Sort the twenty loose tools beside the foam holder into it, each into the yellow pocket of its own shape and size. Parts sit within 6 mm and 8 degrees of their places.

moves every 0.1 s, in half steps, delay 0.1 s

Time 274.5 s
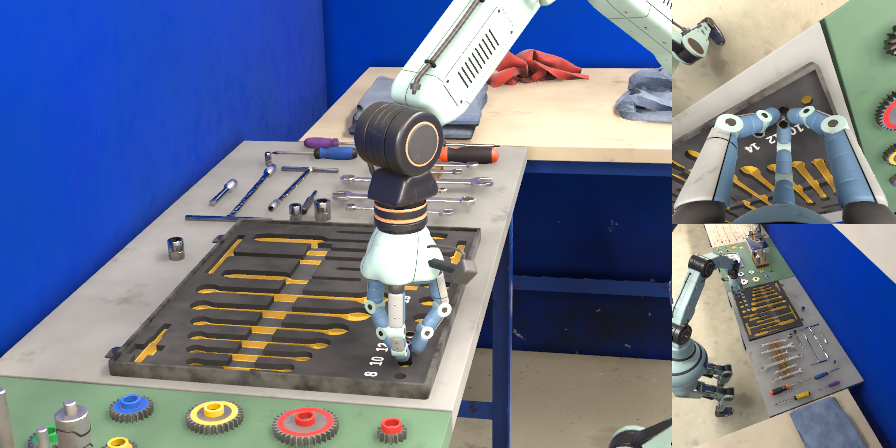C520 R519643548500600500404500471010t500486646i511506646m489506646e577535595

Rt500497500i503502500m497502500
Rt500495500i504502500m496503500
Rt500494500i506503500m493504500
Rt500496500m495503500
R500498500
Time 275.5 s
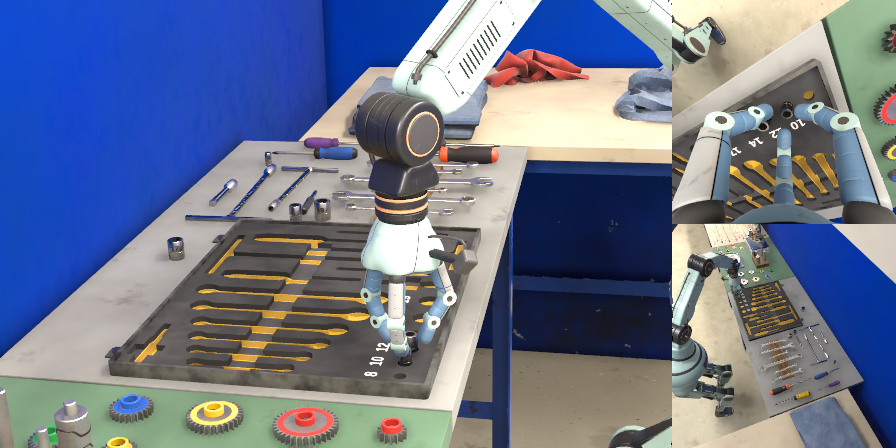C520 R520639551499600500404499471031t500476647i520512647m480512647e578532597

R516486620500502500500
R518494630500504500500
R519498627
R519500627502504499500
R518500630
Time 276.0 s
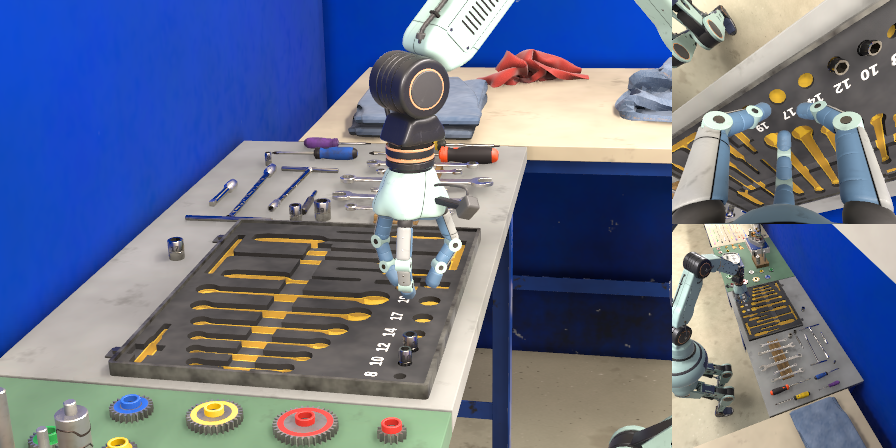C520 R524635582499600499404499474035t500474647i522513647m478513647e585520615

R517500629502504499500
R517500629
R516500627502504499500
R517500629
R517500629502504499500
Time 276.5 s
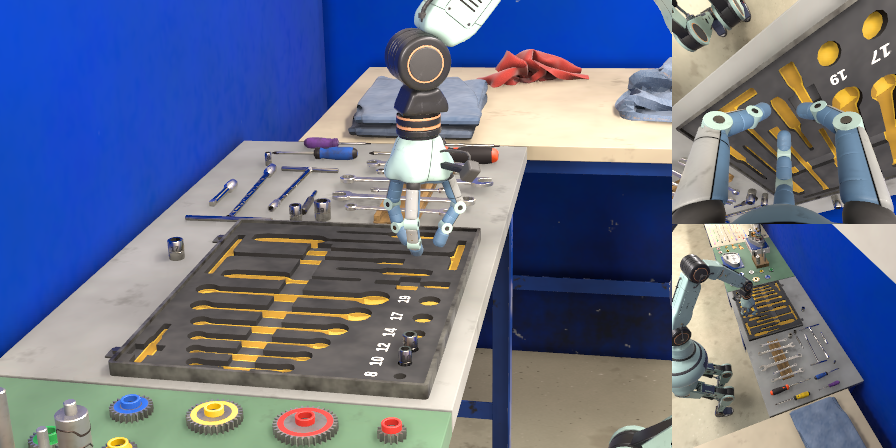C520 R529635618499600499403499477035t500474647i522513647m478513647e592514630

R518502630
R517500629503502501500
R517500629503504501500
R517500629
R518502630502504499500
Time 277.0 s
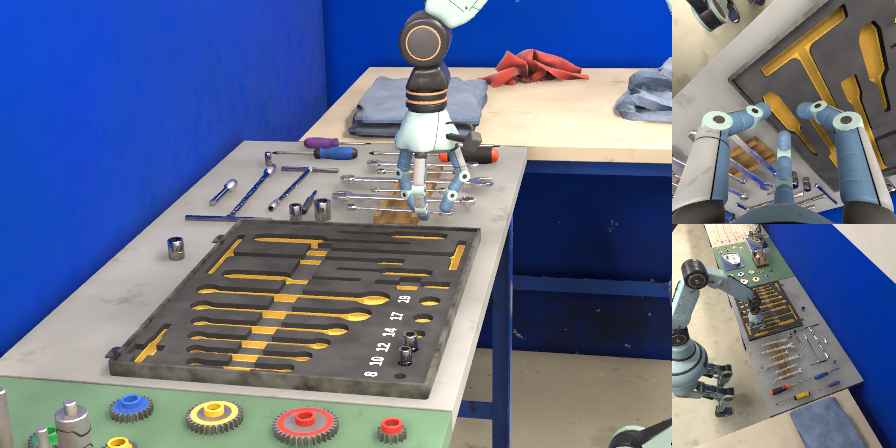C520 R534635653499600499402499480035t500474647i522513647m478513647e596512642

R517502631502504499500
R516500630502504499500
R516500627
R516502627503502501500
R516504620503504501500
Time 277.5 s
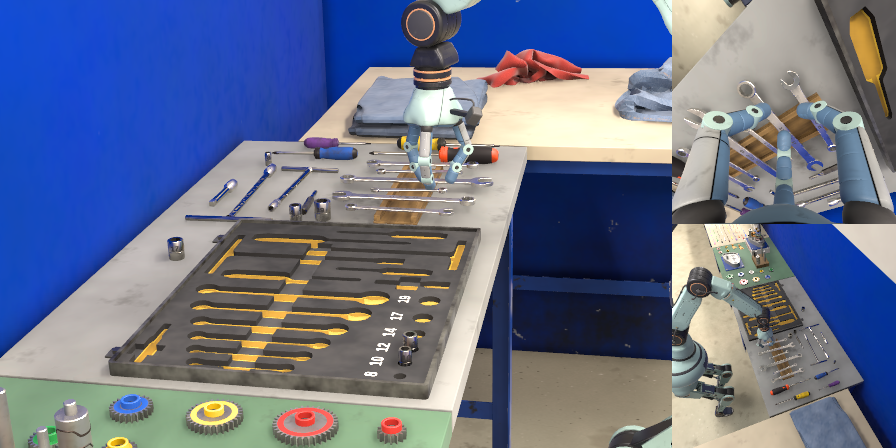C520 R539635688500600499401500483035t500474647i522513647m478513647e595516654

R514504602
R509506574502502499500
R505506547
R503504522
hold
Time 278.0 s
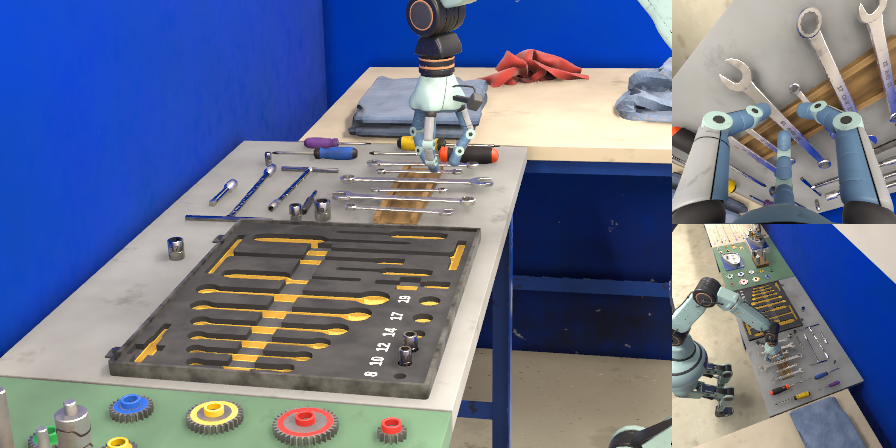C520 R543637713500600499401500485035t500474647i522513647m478513647e593522666

hold
hold
hold
hold
B506504504
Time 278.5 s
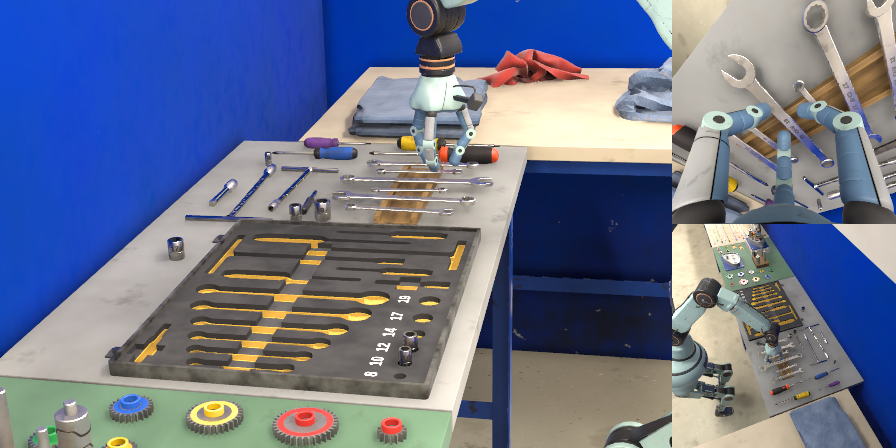C520 R543637714500600500401500485035t500474647i522513647m478513647e593522666

B516512510
R494502499 B526520517
B535527522
B539530526
B541532527
